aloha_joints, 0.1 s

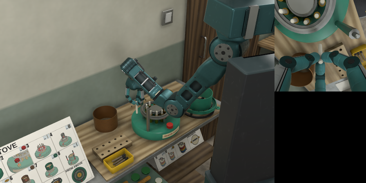R joints -41 25 98 -41 -107 -120, 451 229 213, 1 1 -100, -80 60 0, 5, tips 0 -10 152, 10 6 152, -9 5 152. Torso joints 813. Base. Camera -667 501 1008, 82 -20 -54, -26 -97 -3
[-0.711, 0.428, 1.713, -0.711, -1.864, -2.100, 0.03, 0.000, -0.010, 0.152, 0.010, 0.006, 0.152, -0.009, 0.005, 0.152, 0.813, 0.000, 0.000, 0.000]

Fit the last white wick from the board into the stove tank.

[-0.594, 0.463, 1.692, -0.729, -1.894, -2.105, 0.00, 0.000, -0.002, 0.148, 0.000, 0.000, 0.146, 0.001, 0.000, 0.146, 0.813, 0.000, 0.000, 0.000]
